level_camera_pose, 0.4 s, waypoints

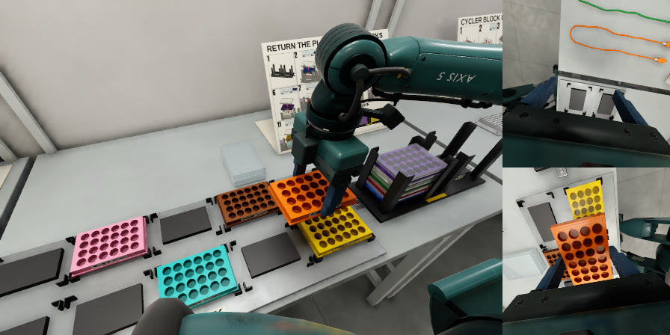R 104 297 267, -1 100 -1, 36 0 -93, 80. L -495 273 30, 0 100 -2, -31 2 95, 104. Base. Head -18 43. Camera 436, 0 68 73, 100 0 0
R526574317499600499536500407080 L376568258500600498469502595104 B500500500 E500500

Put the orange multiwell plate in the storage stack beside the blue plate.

R560571332500600499536499407070 L376568258499600498469502595104
